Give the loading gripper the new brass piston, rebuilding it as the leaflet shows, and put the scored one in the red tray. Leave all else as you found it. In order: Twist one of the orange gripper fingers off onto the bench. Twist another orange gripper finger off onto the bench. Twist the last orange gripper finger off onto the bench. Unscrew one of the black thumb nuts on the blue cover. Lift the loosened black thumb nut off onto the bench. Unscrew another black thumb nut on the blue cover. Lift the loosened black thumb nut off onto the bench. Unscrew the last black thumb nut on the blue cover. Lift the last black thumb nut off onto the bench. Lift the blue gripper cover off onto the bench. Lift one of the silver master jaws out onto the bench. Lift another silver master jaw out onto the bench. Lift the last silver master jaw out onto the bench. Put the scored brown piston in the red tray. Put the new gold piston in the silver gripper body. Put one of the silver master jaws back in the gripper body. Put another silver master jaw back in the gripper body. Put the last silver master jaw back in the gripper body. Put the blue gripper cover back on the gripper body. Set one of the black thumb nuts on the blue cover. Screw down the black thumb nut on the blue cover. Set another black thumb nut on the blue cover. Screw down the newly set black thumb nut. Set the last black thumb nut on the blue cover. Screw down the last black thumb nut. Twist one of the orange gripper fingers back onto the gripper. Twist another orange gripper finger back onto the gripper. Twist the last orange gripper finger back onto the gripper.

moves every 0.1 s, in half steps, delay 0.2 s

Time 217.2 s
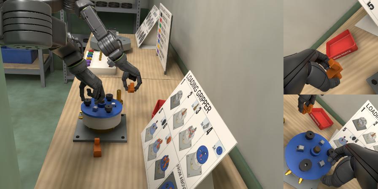C525 R460610467486599500599514501033t513517605i520563605m505562605r492534555l482532550e441532396 L496621514499600502401499490021t514478604i520444605m505444605r491464547l482465543e425542560

L502576499e505562488
R496498502500500500500 L498552496e498556496
R496498497 L495534496t500486496i499506498m500507497e496546500
Lt500495499i500502499m500502499
Lt500501500i500499500m500499500
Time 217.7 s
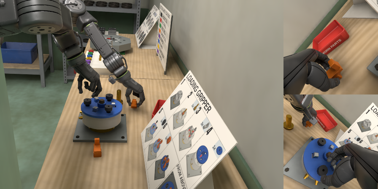C525 R456609476483598501598517497033t513517605i520563605m505562605r492534555l482532550e441527408 L499641517500600502400500507021t514478604i520444605m505445605r491464547l482465543e426557559

Lt500501500i500499500m500499500
Lt500502500i500498500m500498500
Lt500502500i500498500m500498500
Lt500504500i500496500m500496500
Li500498500
Lr500500503l501502502
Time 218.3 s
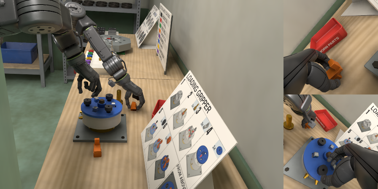C525 R456608476483598501598517497033t513517605i520563605m505562605r492534555l482532550e441527408 L499642517500600502400500507027t514481604i520441605m505442605r491464547l482465543e425558559

Lt499501500l500501504
Lt499500500r500503504l500501504
Lr500502505
Li500499500r500501503l501501504
R498500496 L498498496r500499503
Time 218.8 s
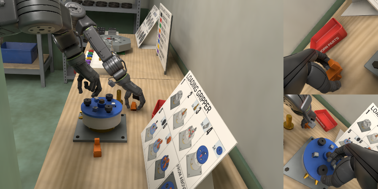C525 R456608476483598501598517497033t513517605i520563605m505562605r492534555l482532550e441527408 L499642517500600502400500507032t513484604i520439605m505439605r492465551l482467546e425558559

Lr500500502
hold
hold
R499498498 L497498499r500500501
hold
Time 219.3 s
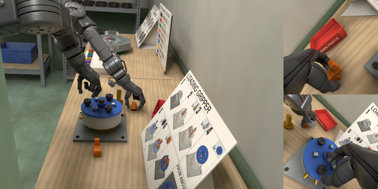C525 R456609475483598501598517497033t513517605i520563605m505562605r492534555l482532550e441527408 L499642517500600502400500507032t513483604i520438605m505439605r492466555l482468550e425558559

R499508498 L497490499
R497528499 L497476499
R497540499t500506500i500496500m500495500 L497458499
R497542499 L497440499
R499530498i500496500m500495500 L497434499
Rt500503500i500496500m500496500 L497438499e497462508
Rt500503499i500499500m500499499 L497456499e499470503
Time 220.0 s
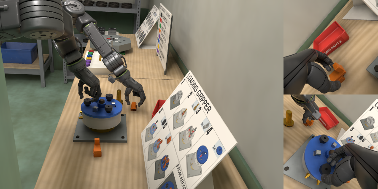C525 R456614475483598501598517497027t513520605i520560605m505559605r492534555l482532550e442531409 L499636517500600502400500507032t513483604i520438605m505439605r492466556l482468550e425555560

Rt500510497i500498499m500496498r500500499l500501499 L497476499
Rt501515496i500496499m500494498r500500498l501500498
Rt501516496i499495499
Ri499495499m500494498r500500498l501500498
Ri499495499m500493498r500500498l501500498
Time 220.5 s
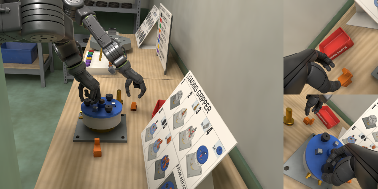C525 R456616475483598501598517497023t513522604i520557605m505557605r492534554l482533549e443532409 L498628517500600502400500507032t513483604i520438605m505439605r492466556l482468550e424549562

R499500498500474500500r500500498
R498500501500428500500r500500498l500500498e494492467
R498500501500384500500m500494498r500500498l500500498
R496500502500360500500e488482452
R496500500501356502500t500515496r500500498l500501498
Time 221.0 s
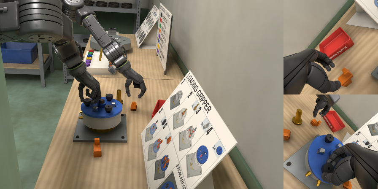C525 R456616476483598496596517520022t514522605i519557605m505556605r492534551l483533546e442532407 L499628517500600502400500507032t513483604i520438605m505439605r492466556l482468550e424549562

R496498500503364501500
R496498502503374501500e499512476
R496500502504378498500t499514496m500493498r500501498l500501499e506570461
R496500500502378499500
R495500498503372501500
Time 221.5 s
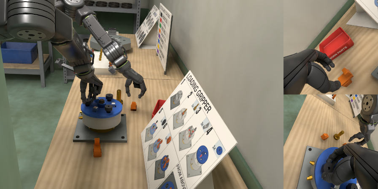C525 R456616476496598482526518595022t514522605i519557605m505557605r492534549l482534544e441531397 L498628517500600502400500507032t513483604i520438605m505439605r492466556l482468550e424549562

R495500498501362502500
R493500499501354502500r499501499l500501500e513572538
R492500497501352502500t498513496e516544564
R495500498501412502500t499506498i500497499m500497499
R497500499501508502500t501500500i500501500m500499500r501499500l500499500e501492502 Le504502498
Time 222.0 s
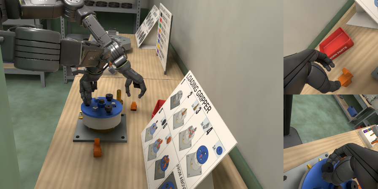C525 R456616476511598486441518579022t514523604i520558605m505557605r492536547l482535543e443547397 L499628517500600502400500507032t513483604i520438605m505439605r492466556l482468550e424549562

R498500501498592501500t501499500m500501500e492474463
R499500498498634501500t500499500i500502500m500502500e487450455
R500498500500642500500t500498500i500503500m500503500
R500498500503636501500e486414491
R500496500503628501500m500501500e488416511
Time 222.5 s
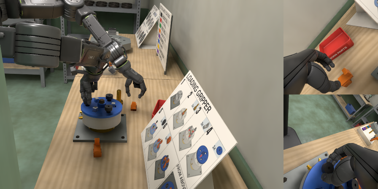C525 R456616475505598482474519595027t514521605i520560605m505560605r492535547l482534543e442541396 L498628517500600502400500507032t513483604i520438605m505439605r492466556l482468550e424549562

R497498499503622501500t500498500r500499501l500500501e495464503
R497498499503620501500i500499500r499499505l500499502e501506497
R499498498502628499500t499499500r499499504l501499505
R503498496501638497500t499501500m500499500r499500507l501499506
R503498496501646497500t499505500i500496500m500495500r500500505e513520545
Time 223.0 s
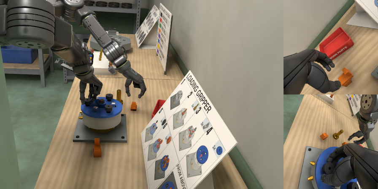C525 R456616475488598486561518577030t513518605i520561605m505561605r492534551l482533545e441534396 L499628517500600502400500507032t513483604i520438605m505439605r492466556l482468550e424549562

R502498499499646498500l500500503e513506568
R498498501499578498500i500496500m500496500
R496498502499482498500t501504499i500499500m500499499
R496498500499402498500t502509497i500498499m500497498r500500498l500500499e491488462
R495498498500364500500t503512497i499497499m500496498l501500498
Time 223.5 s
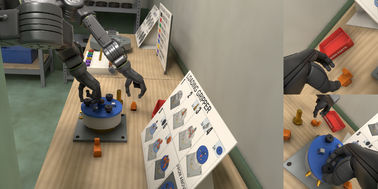C525 R456616476482598498598518513024t511520605i520557605m505557606r492534556l482533550e443536404 L499628517500600502400500507032t513483604i520438605m505439605r492466556l482468550e424549562

R496498500500360500500t501512497i499496499m500494498r500500497
R496498502502364499500t500512497i499494499m500493498l501500498
R496498502502372499500t499512497m500492498r500500498l500500498
R496498500502376499500r500500498l500500498e502522490
R496498500503376501500r500500498l500500498
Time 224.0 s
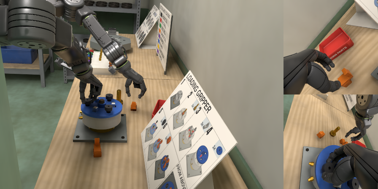C525 R456616475492598484546518587022t514523604i520558605m505557605r492533553l483533548e441533397 L499628517500600502400500507032t513483604i520438605m505439605r492466556l482468550e424549562

R496498500503368501500r500500498
R495498498501360502500e515582524
R494498497501354502500t499513496r500500498l500501498
R494498497501356502500e515544562
R495498498501394502500 L497498499
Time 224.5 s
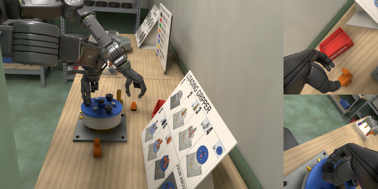C525 R456616475508598484454518587022t514523604i520557605m505557605r492533550l482533545e442543396 L499628517500600502400500507032t513483604i520438605m505439605r492466556l482468550e424549562

R495498498500442500500
Rr500501499l500501499
hold
R497498499
R497498499499506498500t500511497i500497499m500495498
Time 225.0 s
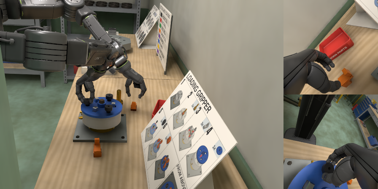C525 R456616475514599492414517548022t513522604i520556605m505557605r492534548l482534543e444549405 L499628517500600502400500507032t513483604i520438605m505439605r492466556l482468550e424549562

R500498500499544498500t500504499i500499499m500498499
R500498500499592498500t500499500i500501500m500501500e493482456 Le504502498
R503498501499630498500t500499500m500501500
R502498499502644499500t500498500i499502500m500502500e487442453
R502498499503642501500t501498500i500502500m500502500
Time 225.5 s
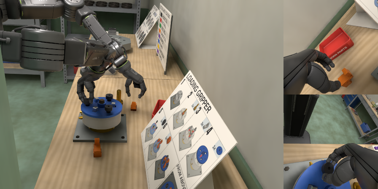C525 R456616476512598486434518572024t512521604i520558605m505558605r492534548l482535543e444548402 L499628517500600502400500507032t513483604i520438605m505439605r492466556l482468550e424549562

R500498500504634500500i500502500
R499498498503624501500e490426515
R497498499502620499500t500499500m500501500r500500501l500500501e496474505
R499498498502620499500r500499502l500498502
R501498497502630499500r500499505l500498505
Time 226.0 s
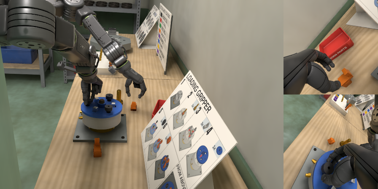C525 R456616475495598482526518595029t513519604i520560605m505560605r492534548l482535543e441533397 L499628517500600502400500507032t513483604i520438605m505439605r492466556l482468550e424549562

R503498496502640499500t500503500i500498500m500497500r500500507l501498506
R501498497501648497500t500505500i500496500m500495500e514522549
R499498498499634498500m500495500e511498569
R498498501499552498500t501500500i500501500m500499500
R496498502499456498500t501505499i499499500m500498499r500500499
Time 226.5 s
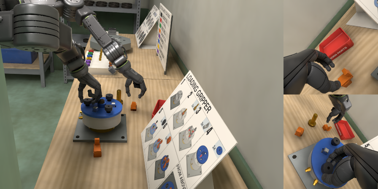C525 R456616475482598497596518520024t512521605i520558605m505557605r492534555l483532550e443536403 L499628517500600502400500507032t513483604i520438605m505439605r492466556l482468550e424549562

R496498502499386498500t502511497i499496499m500496498r500500497l500500498
R496498497500360500500e488486452
R497498499500360500500t500512497i500496499m500495498
R497498499502366499500i499495499m500493498r500500498l501500498
R496498502502374499500t499511497i499494498r500500498
